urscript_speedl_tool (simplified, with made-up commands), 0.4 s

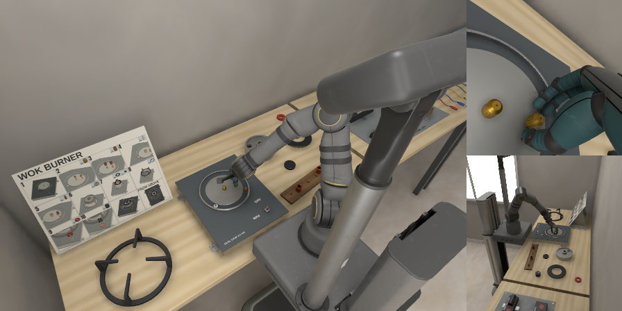R 0 872 737, -1 100 0, -14 0 99, 25, tips 13 20 104, 20 58 106, 6 58 105. Base. Camera 938, 0 71 71, 100 1 0

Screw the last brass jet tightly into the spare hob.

speedl(in_tool([0.002, -0.002, 0.002, -0.01, -0.01, -2.02]), a=5)
rq_move(176)
set_thumb([0.000, 0.000, 0.000])
set_index([0.000, 0.000, 0.000])
set_middle([0.000, 0.000, 0.000])
set_base([0.000, 0.000, 0.000])
